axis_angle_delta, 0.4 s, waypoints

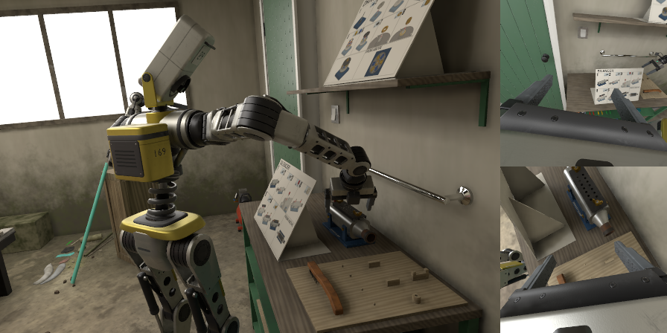R 204 -561 200, 53 26 -81, 44 -90 0, 110. L 402 257 519, 51 -80 -30, -86 -49 -14, 110. Base. Camera -710 -820 552, 82 53 -21, 53 -84 -9

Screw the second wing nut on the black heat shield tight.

right position: -1.2 -0.1 1.2; rotation: 0.21 -0.42 -0.88 5.1
left position: 0.0 0.0 0.0
base: 0.0 0.0 0.0
